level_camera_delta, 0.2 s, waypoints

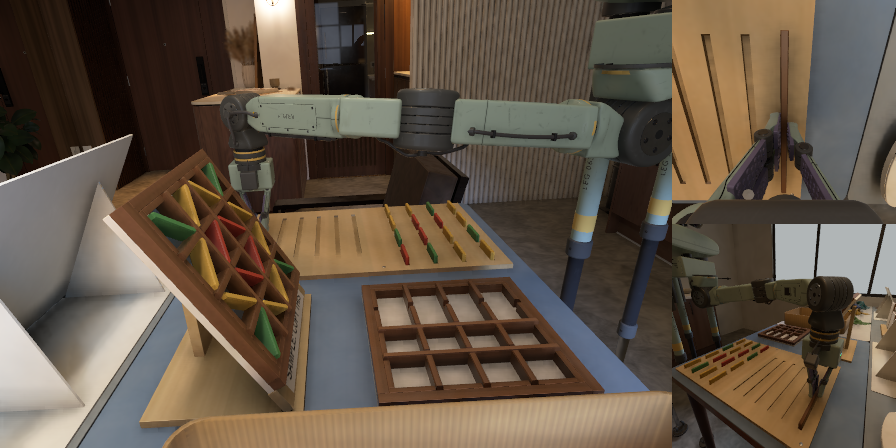R -185 329 805, 0 100 0, -100 0 -2, 7. Base. Camera 354, -2 38 92, 100 5 0

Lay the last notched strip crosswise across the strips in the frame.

R503471498500496500493 B500500500
